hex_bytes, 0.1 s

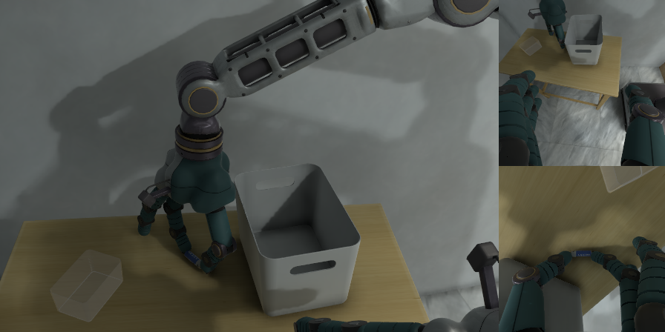R -111 778 818, -8 100 -5, -68 -2 73, 43, tips 0 -38 232, 37 125 232, 0 33 234, -37 125 232. L 184 567 438, -28 64 72, 95 7 30, 202, tips 0 120 232, 37 -117 234, 0 -117 234, -37 -117 234. Camera 810, 0 57 82, 100 1 0

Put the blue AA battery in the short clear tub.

8407EF80780084076DDB2800800800800800800800800800800800800800800800800800800000800800800800800800800800800800800800
